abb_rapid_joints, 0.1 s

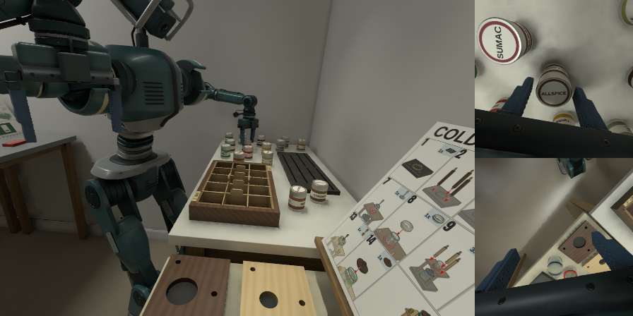R joints 108 93 -76 133 -68 113 -120, 258 -361 263, -1 0 -100, 26 97 0, 110. L joints 104 121 -113 124 78 -85 -18, 212 494 60, 0 -1 -100, 39 92 -1, 61. Torso joints 425. Base. Camera 649 -575 347, -39 86 -32, 90 43 5
T_ROB_R: MoveAbsJ [107.5,92.8,-76.0,133.0,-67.6,113.4,-120.2], vmax, fine, tool0;
T_ROB_R: g_MoveTo 110.0;
T_ROB_L: MoveAbsJ [104.1,121.0,-113.1,124.4,78.3,-85.1,-17.8], vmax, fine, tool0;
T_ROB_L: g_MoveTo 60.7;
Set_torso [425.2];
Set_base [0.0,0.0,0.0];

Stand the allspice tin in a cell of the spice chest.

T_ROB_L: MoveAbsJ [104.0,120.9,-113.5,124.3,78.0,-84.5,-17.7], vmax, fine, tool0;
T_ROB_L: g_MoveTo 39.6;
